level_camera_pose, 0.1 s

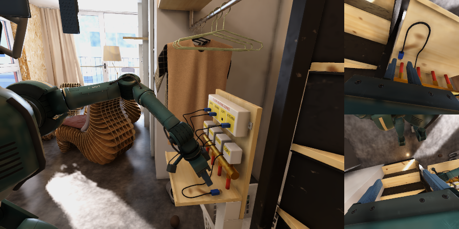R -136 -40 227, 0 100 0, -13 0 99, 110. L 132 408 561, 47 87 14, -26 -1 97, 28. Base. Camera 1178, 1 29 96, 100 -3 0
R466490307500600500487500599110 L533602390547587514474499597028 B500500500

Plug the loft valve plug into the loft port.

L536602391547587513474499597028
